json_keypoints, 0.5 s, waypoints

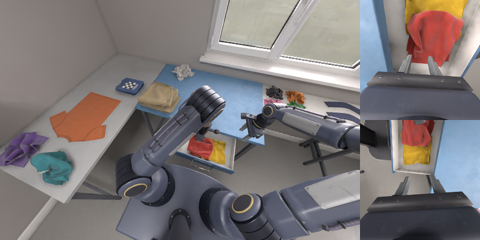R 451 -219 941, -3 17 -99, 99 17 0, 55. L 443 7 772, 9 0 -100, -100 1 -9, 42. Base. Camera 41 21 1555, 53 18 -83, 32 -95 0
{"right": {"points": [454.4, -239.2, 1059.3, 413.8, -225.3, 941.1, 487.8, -212.6, 941.1]}, "left": {"points": [432.1, 6.5, 891.3, 411.6, 7.0, 769.0, 473.9, 6.7, 774.5]}, "base": [0.0, 0.0, 0.000]}

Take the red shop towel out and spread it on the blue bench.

{"right": {"points": [454.6, -239.1, 1059.3, 414.0, -225.3, 941.1, 487.9, -212.6, 941.0]}, "left": {"points": [439.7, 3.1, 818.7, 419.4, 3.4, 696.4, 481.6, 3.1, 702.0]}, "base": [-0.2, -0.1, 0.000]}
